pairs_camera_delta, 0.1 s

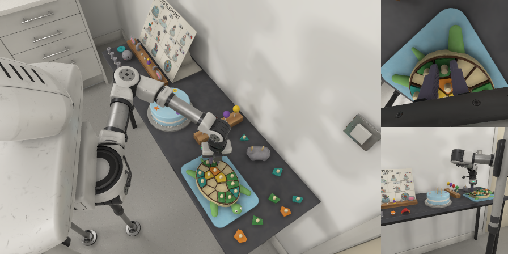R 100 140 1107, 0 57 82, 100 -8 5, 20. Base. Camera 1828, 0 -56 -83

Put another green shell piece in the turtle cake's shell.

position x=+0 y=-2 z=-4 rotation rx=+0.1 ry=+0.1 rz=+0.0 grip=+6 | base forward=+0 left=+0 turn_left=+0.0
